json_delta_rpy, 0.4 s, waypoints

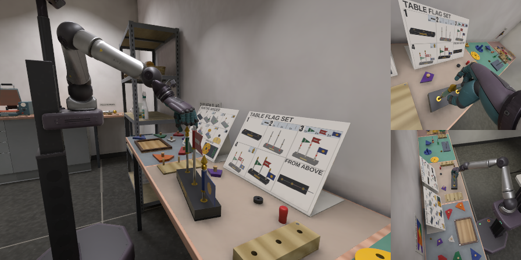R 353 -589 215, 17 4 -98, 47 -88 5, 28, tips 15 17 124, 15 77 125, 6 44 72, -10 42 63, -21 39 57. Base. Camera -46 -1203 353, 57 80 -19, 81 -58 0

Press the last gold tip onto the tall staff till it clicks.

{"arm": {"position": {"x": -0.8, "y": 0.5, "z": 33.8}, "thumb": {"thumb_x": 0.1, "thumb_y": 0.1, "thumb_z": 0.0}, "index": {"index_x": 0.1, "index_y": -0.1, "index_z": 0.0}, "middle": {"middle_x": 0.0, "middle_y": -0.1, "middle_z": 2.1}, "ring": {"ring_x": 0.0, "ring_y": -1.2, "ring_z": 2.2}, "little": {"little_x": 0.5, "little_y": 0.1, "little_z": 2.0}}, "base": {"forward": 0.0, "left": -0.1, "turn_left": 0.0}}
